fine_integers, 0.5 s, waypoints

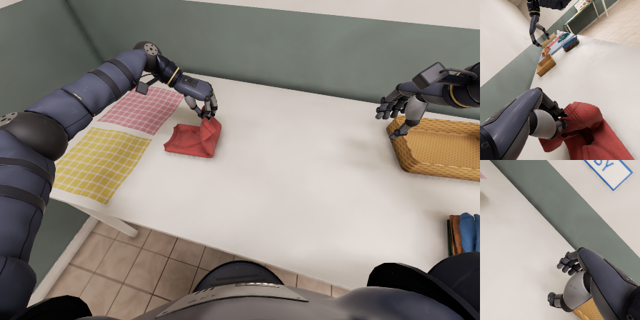R 415 -377 242, 0 0 -100, 99 -13 0, 51, tips 15 14 124, 21 79 125, 4 79 125, -12 80 121, -28 82 109. L 596 58 133, -5 -19 -98, 26 95 -19, 0, tips 15 -38 125, 22 -52 126, 2 -49 125, -12 -47 122, -28 -49 110. Base. Head -5 55. Camera 122 -6 559, 57 -5 -82, -9 -100 0
41451,-37749,24248,-23567,-20757,-37,5050,1508,1388,12404,2106,7948,12539,401,7928,12517,-1249,7971,12128,-2788,8199,10877,59582,5777,13277,-4135,-30722,3015,0,1520,-3803,12455,2152,-5198,12617,214,-4891,12545,-1231,-4726,12190,-2792,-4914,10960,0,0,0,-863,9594

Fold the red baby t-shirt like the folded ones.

41455,-37748,24259,-23569,-20756,-34,5058,1512,1388,12405,2102,7953,12537,406,7977,12511,-1246,7976,12124,-2783,8205,10873,60977,10691,13214,-4126,-30543,3831,0,1949,-7352,10631,1853,-3006,11548,483,-3890,12003,-1231,-4800,12188,-2783,-4948,10957,0,1,3,-876,9592
